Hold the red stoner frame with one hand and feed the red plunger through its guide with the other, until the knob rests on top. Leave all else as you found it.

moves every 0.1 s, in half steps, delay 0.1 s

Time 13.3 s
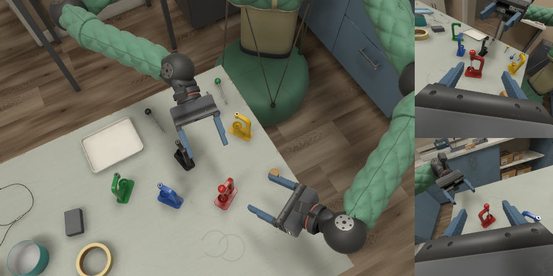C563 R485699345533539414407500464098e374698474 L516713321424534555558500581103e631705396

R499496502
hold
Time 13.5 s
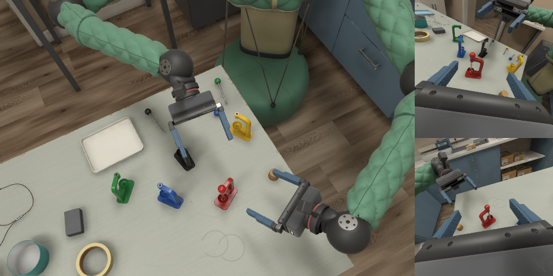C563 R485698345533539414407500464110e374698474 L516712321424534555558500581110e631705396

R501496503
hold
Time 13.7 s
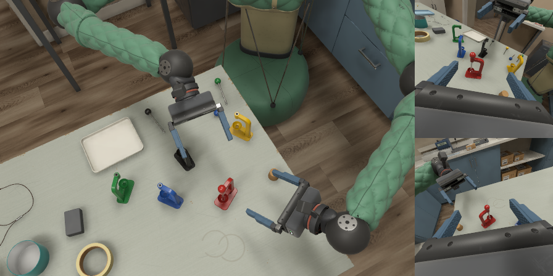C563 R485698344533539414407500464110e374698475 L516712321424534555558500581110e631705396

hold
hold
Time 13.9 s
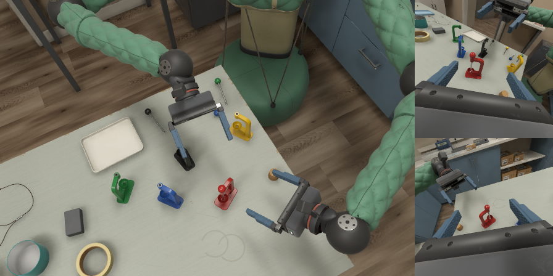C563 R485698345533539414407500464110e374698475 L516712321424534555558500581110e631705396

hold
hold
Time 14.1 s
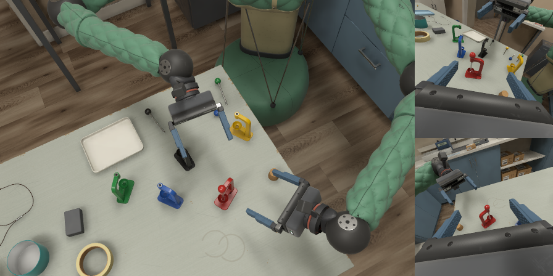C563 R485698345533539414407500464110e374698474 L516712321424534555558500581110e631705396

hold
hold
